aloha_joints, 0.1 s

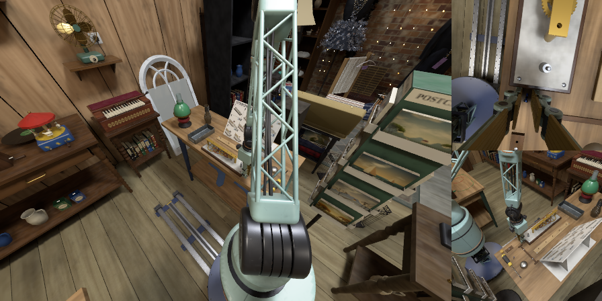R joints 51 46 141 1 -7 -52, 331 -378 804, 0 0 -100, -1 -100 0, 20. Torso joints 165. Base. Camera 35 150 1598, 48 -53 -70, -74 -67 0
[0.897, 0.799, 2.466, 0.012, -0.124, -0.904, 0.11, 0.165, 0.000, 0.000, 0.000]

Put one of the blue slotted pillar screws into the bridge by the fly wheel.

[0.897, 0.797, 2.467, 0.013, -0.123, -0.905, 0.11, 0.165, 0.000, 0.000, 0.000]
